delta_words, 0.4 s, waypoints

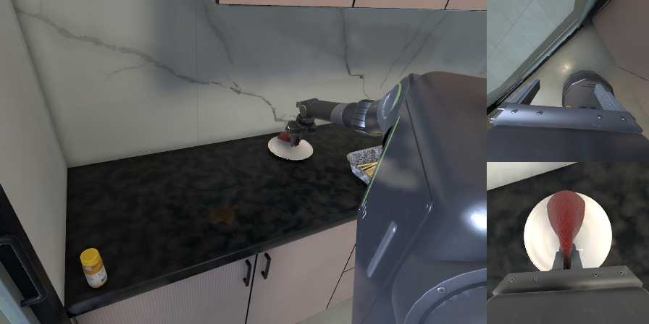R 267 639 1075, -9 94 33, 97 0 26, 7. L -165 758 125, 0 100 0, 34 0 94, 110. Camera 1512, 4 57 82, 100 -8 0

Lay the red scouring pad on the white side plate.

R right 2 down 23 near 4 tipaway 0 open 40 L right 0
